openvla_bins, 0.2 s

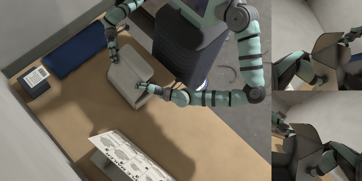R -89 -151 1408, 26 90 35, -20 40 -89, 45, tips 14 10 105, 18 69 106, 4 68 105. L 31 -16 1349, -62 -8 78, 75 21 62, 45, tips 14 -11 105, 18 -69 105, 4 -68 105. Base. Camera 2194, 1 -40 -92

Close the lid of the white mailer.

135 126 138 111 108 137 134 129 129 128 128 128 128 128 128 128 135 126 138 111 107 137 134 128 128 128 128 129 128 128 128 128 128 128 128
